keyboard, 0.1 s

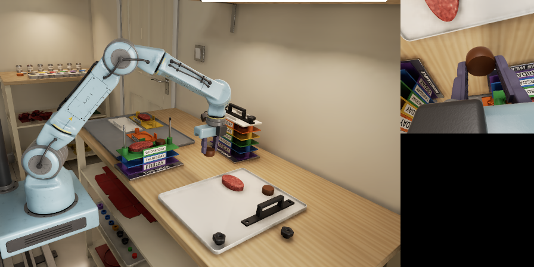R 73 426 979, -1 100 0, -80 -1 -60, 37. Base. Camera 546, 2 36 93, 100 -6 0

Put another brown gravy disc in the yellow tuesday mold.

> a11 r6 w19 x8
